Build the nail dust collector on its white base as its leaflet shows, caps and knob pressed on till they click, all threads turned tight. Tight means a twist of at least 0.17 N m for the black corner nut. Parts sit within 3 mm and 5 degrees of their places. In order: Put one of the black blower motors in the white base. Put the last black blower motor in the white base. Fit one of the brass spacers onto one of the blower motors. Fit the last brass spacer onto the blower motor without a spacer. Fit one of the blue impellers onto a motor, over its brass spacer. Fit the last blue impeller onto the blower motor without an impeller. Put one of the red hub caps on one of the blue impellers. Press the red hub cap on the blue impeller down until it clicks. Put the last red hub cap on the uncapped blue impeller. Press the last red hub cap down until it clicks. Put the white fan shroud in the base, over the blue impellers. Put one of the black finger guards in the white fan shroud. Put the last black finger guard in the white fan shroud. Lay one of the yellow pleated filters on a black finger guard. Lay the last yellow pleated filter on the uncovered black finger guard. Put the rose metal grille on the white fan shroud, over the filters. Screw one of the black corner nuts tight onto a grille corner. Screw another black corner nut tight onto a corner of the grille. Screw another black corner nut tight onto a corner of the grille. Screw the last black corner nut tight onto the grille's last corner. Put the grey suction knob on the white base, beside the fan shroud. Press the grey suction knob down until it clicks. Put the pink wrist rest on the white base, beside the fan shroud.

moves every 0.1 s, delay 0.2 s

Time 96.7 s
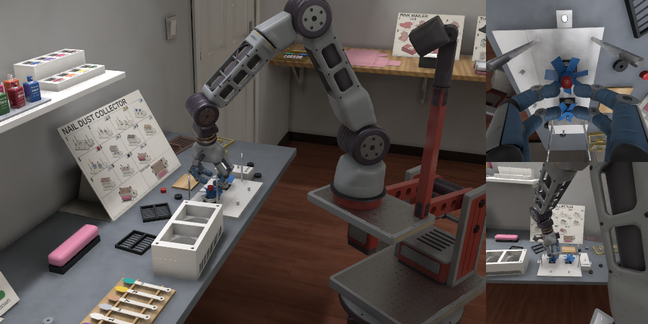C524 R473666604508597524406500534016t519484631i518516631m482515631r482484631e540546606

R500502500t500504500i500495500m500495500r500505500
R500503500t500504500i500495500m500495500r500505500
R500504500t500504500i500495500m500495500r500505500
R500504501t500504500i500495500m500496500r500504500
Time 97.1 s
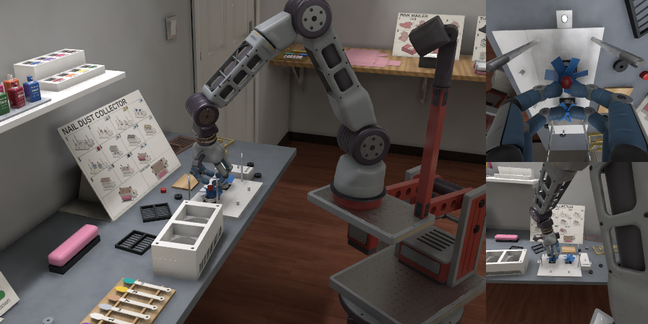C524 R473666604508597524406500534006t519488631i518510631m482510631r482490631e539546606

R500505501t500505500i500497500
R500507500r500503499
R500509500500500500500t500500499i500499500r500502499
R500510501t500505496i500490494m500489492r500511492
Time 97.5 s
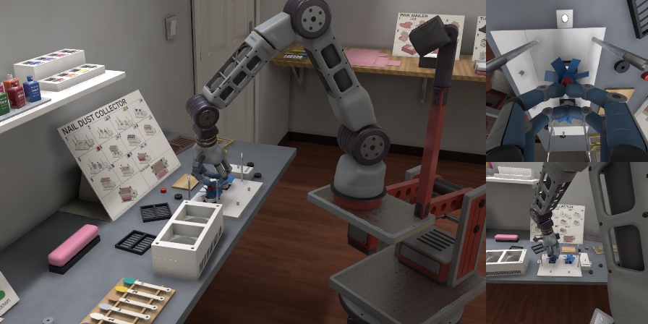C524 R474667604508597524406500534000t519492631i518505631m482506632r482493632e539547606

R499511501t500512493i500482488m500480485r500520485
Rt500516490i500477483m500475479r500525479
R500508501i500479485r500525480
R500503501t500515492m500475480
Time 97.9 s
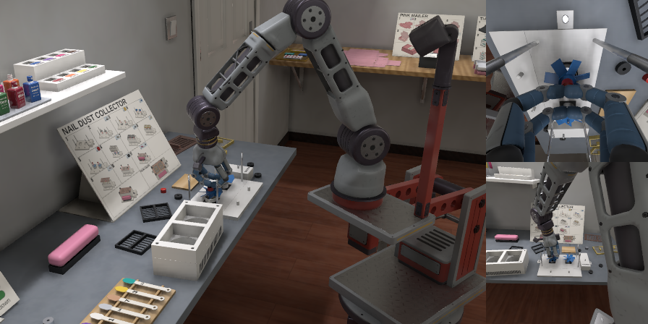C524 R474668603507597523406499533000t519492628i518503627m482505631r482494631e539547606

R500498501
R500494501
R500492500
R500493500i500478483
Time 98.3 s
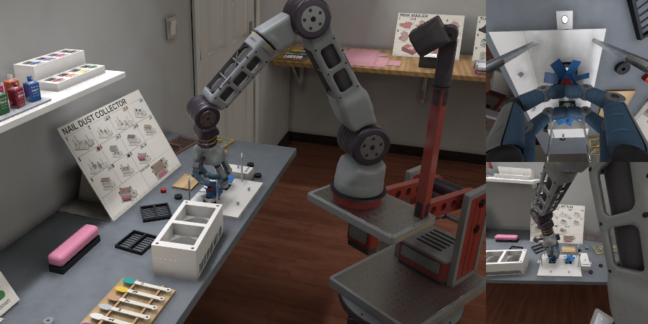C524 R473668604507597523406499533000t519493628i518503628m482505631r482494631e539547606

Rt500514490
hold
hold
R500495500
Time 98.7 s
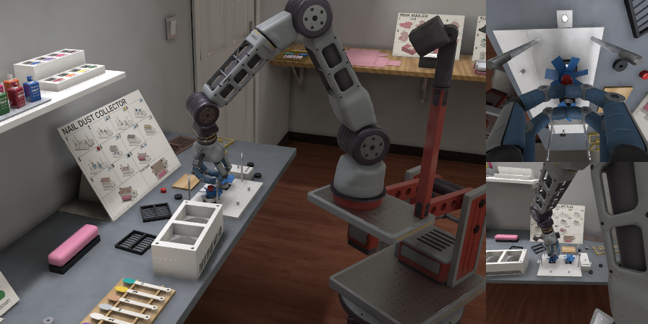C524 R474666604508597524406500534000t519494629i518503629m482505631r482494631e540546606

R500490500t499512491i500480485m500477482r500523482
R500487500t499508494i500486490m500482487r500518487
R500489500t500504497i500492494m500488492r500512492
R500493500t500499499i500498498m500494496r500506496
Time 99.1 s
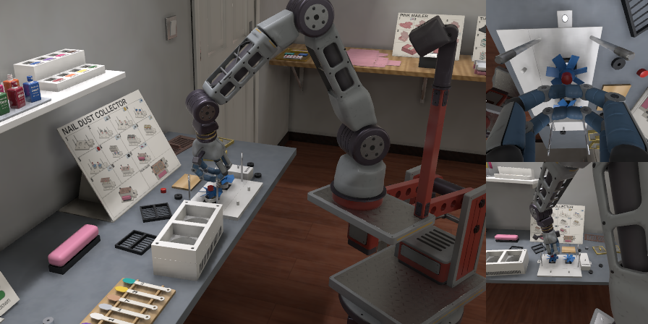C524 R474663604508597524406500534000t518493629i518503629m482505631r482494631e541545607

Rt500498500i500501500m500498498r500503498
Rt500498500i500501500r500502498
R500500500
Rt500503499i500496498m500494496r500506496
Rt500501501i500499501m500496499r500504499
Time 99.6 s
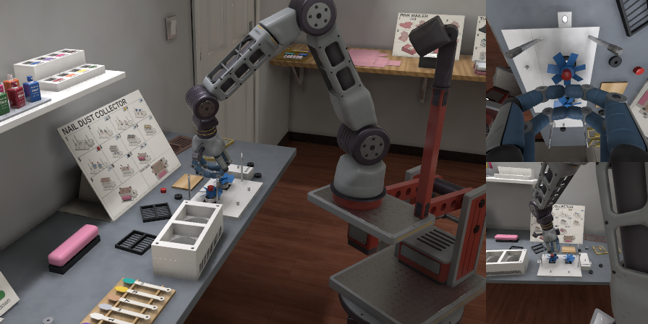C524 R474661604508597524406500534000t518490629i518505629m482506630r482494630e542545607

Rt500488511i500514512m500512511r500488511
Rt500462520i500542521m500541520r500460520
Rt500447515i500560516m500559515r500441515
Rt500451504i500554504m500554504r500446504
hold
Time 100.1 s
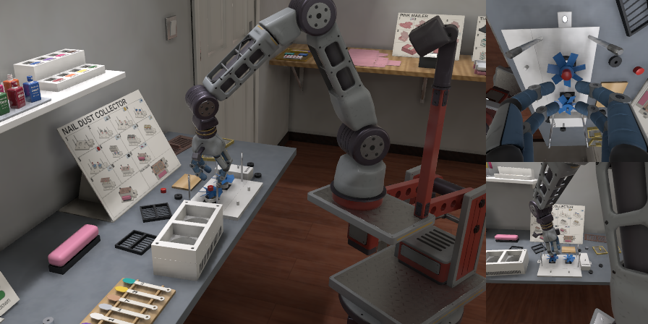C524 R474661604508597524406500534051t518465647i518531648m482531648r482469648e542545607

Rt500488498i500514497m500514497r500486497
Rt500496499r500496498
Ri500501499m500501499
R500499500t500509500i500496500m500496500r500504500
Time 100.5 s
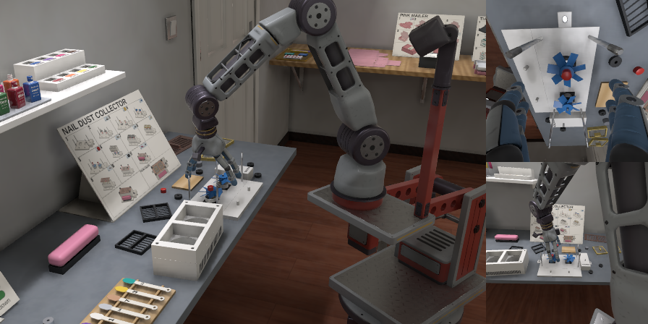C524 R474661604508597524406500534126t518426647i518575647m482575647r482425647e542545607

R500498500t500513500i500492500m500492500r500507500
R500496500t500511500i500490500m500490500r500510500
R500495500t500508499i500490499m500490499r500510499
R498494500t500506499i500490499m500490499r500510499
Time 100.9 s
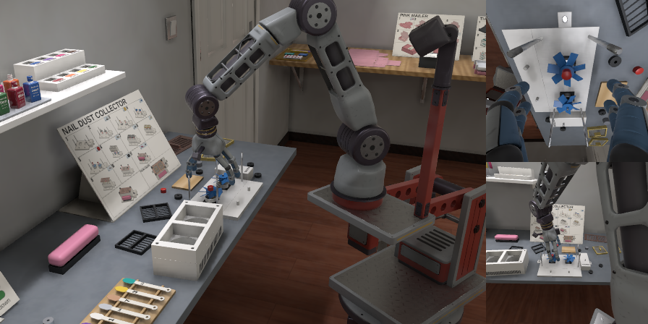C524 R474660604508597524406500534117t518436647i518568647m482568647r482432647e543545607

R496495501500499500500t500505500i500490500m500490500r500510500
R494495503500498500500t500504500i500490500m500490500r500510500
R492497504500497500500t500505500i500489500m500489500r500511500
R490498504501496500500t500507500i500489500m500489500r500511500
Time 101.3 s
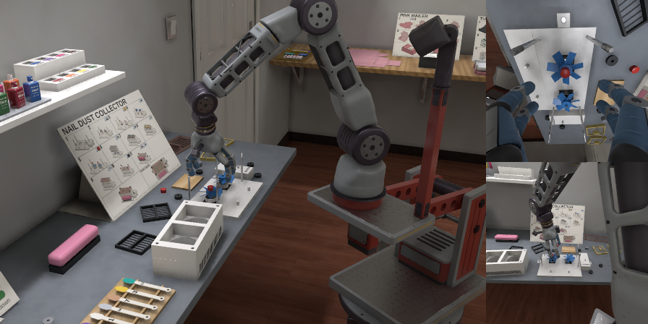C524 R473658604508597524406500533096t518444647i518555647m482555647r482445646e543544607

R489500505501496500500t500508500i500489500m500489500r500511500
R487501505501495500500t500508500i500489500m500489500r500511500
R486502506501495500500t500508500i500489500m500488500r500512500
R485503506501494500500t500508500i500488500m500488500r500512500
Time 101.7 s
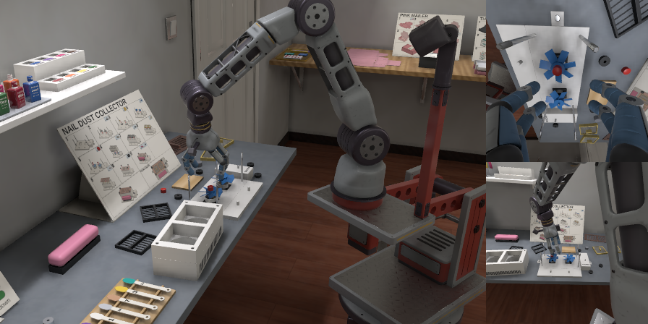C524 R469657606507597525404500528074t518452647i518542647m482542647r482458646e542545608

R484504507501494500500t500508500i500488500m500488500r500512500
R484505507501494499500t500509500i500488500m500489500r500511500
R483505508501494500500t500510500i500495500m500495500r500505500
R483505508501493500500t500510500i500495500m500495500r500505500
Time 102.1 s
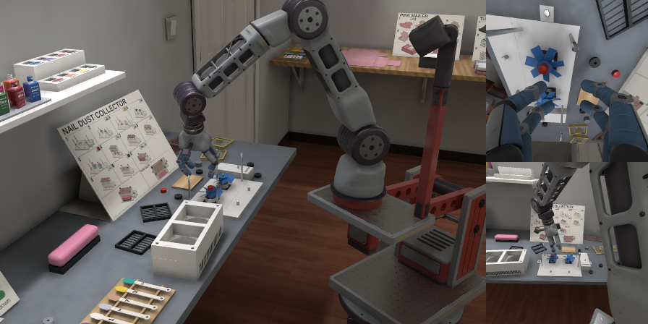C524 R462659608505596527402500520049t518463647i518528647m482528647r482472647e537547608

R483505507501493500500t500511500
R483506507501494500500t500503499i500493498m500493498r500506498
R483506508502494500500t500511496i500481493m500481493r500519493
R483506508502494500500t500502500i500501500m500501500r500500501
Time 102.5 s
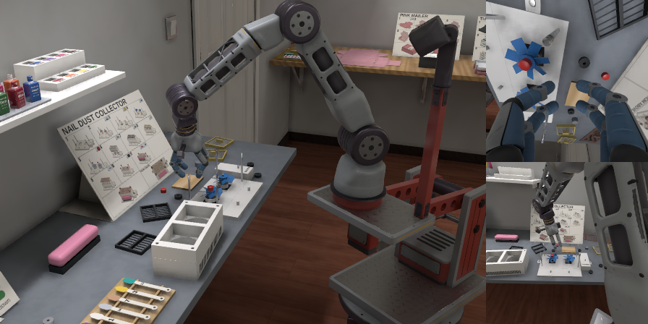C524 R456661611503596528401500511030t518476647i518521647m482521647r482478646e533550608

R483506507501493500500t500504499i500497499m500497499r500504499
R483506507501493501500t500498502i500510503m500510503r500491503
R483506507501494501500i500506502m500506502
R483507507501494500500
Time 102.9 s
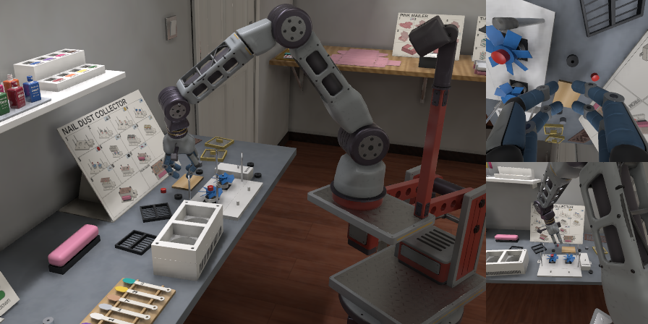C524 R449663615501595530400500502018t518481645i518515644m482515644r482486645e528553608

R484507507501494500500r500497501
R484507507501494500500
R486506507501495501500
R486506506501495500500
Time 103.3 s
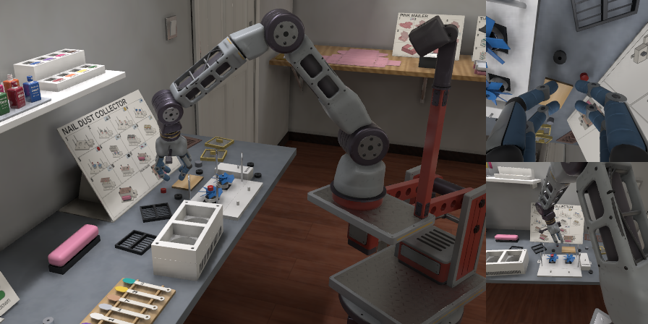C524 R442666618498595532400500494026t518479646i518520646m482520646r482480646e523556609

R488506505501495500500
R489506504501496500500
R491506504501496501500
R492506504
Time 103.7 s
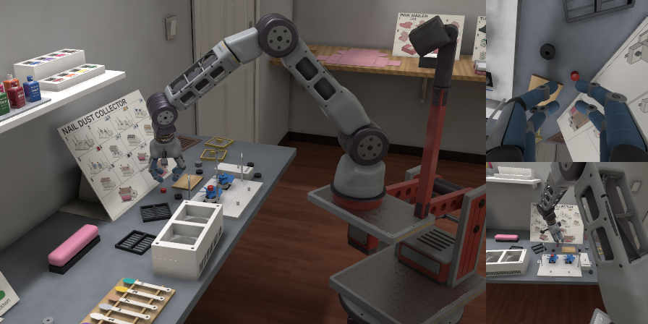C524 R437668620496594533401500487026t518479646i518521646m482521646r482479647e519559609

R493505504500497500500
R494505503500498500500
R496505502500498500500
R498505501
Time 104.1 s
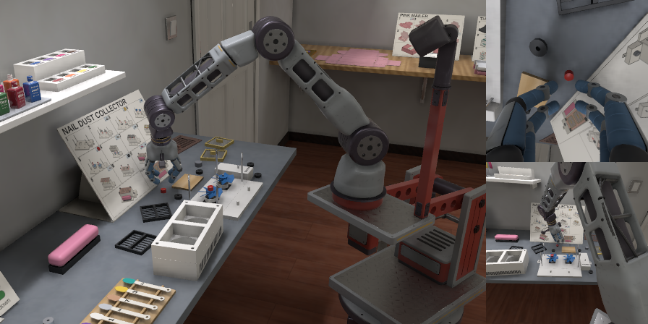C524 R433670621494594533401500483026t518479646i518521646m482521646r482479647e517562610

R499504500
R500503500
hold
R500500500
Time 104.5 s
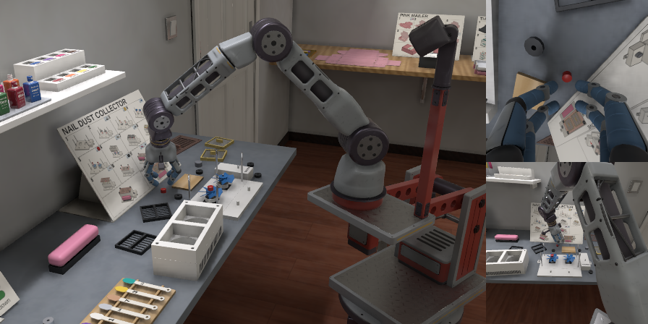C524 R433672622494594533402500482026t518479646i518521646m482521646r482479647e516563610

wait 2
R500501500
R500502501
R500505501501500500500
R499506502
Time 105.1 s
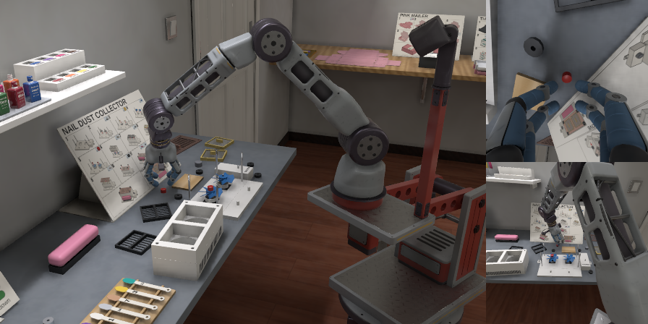C524 R433673622494594533402500482026t518479646i518521646m482521646r482479647e515563610

R499506501
R500505501
R500506500
R500506500
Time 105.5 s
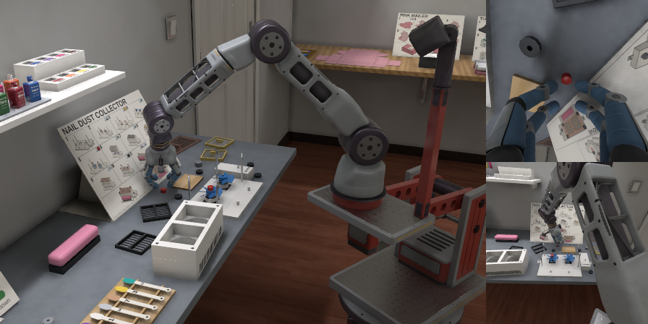C524 R432675622494594534402500482026t518479646i518521646m482521646r482479647e514564610

R500506500
R500505500
R500506500
R500505500
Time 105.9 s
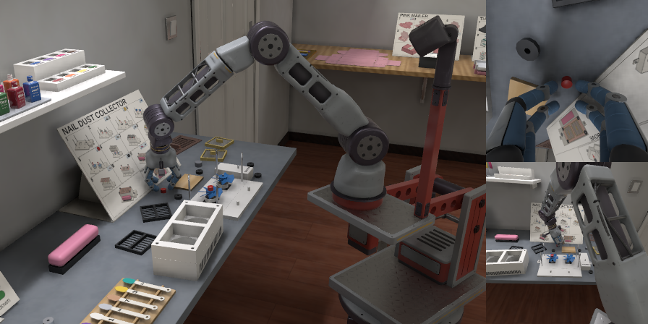C524 R432677622494594534402500482026t518479646i518521646m482521646r482479647e513565610

R500505500
R500500500
hold
Ri500501501
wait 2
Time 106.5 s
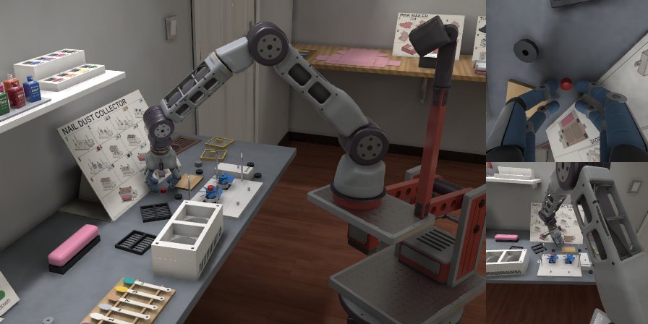C524 R432678622494594534402500482026t518479646i518520647m482521646r482479647e513565610

Ri500501500
Rt500503500i500497500m500497500r500503500
Rt500505500i500495500m500495500r500505500
Rr500505500
Rt500505500i500495500m500495500r500505500
Rt500505500i500495500m500495500r500505500
Rt500501499i500498499m500499499r500502499
Rt500503498i500493497m500495497r500505497
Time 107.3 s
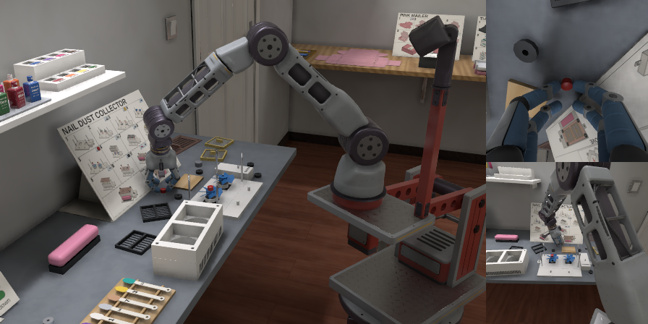C524 R432678622494594534402500482017t518484647i518516647m482516647r482484647e513565610

Rt500505498i500491496m500494497r500506497
Rt500504499i500494498m500497499r500503499
Rt500503499i500496499m500500501r500500501
hold
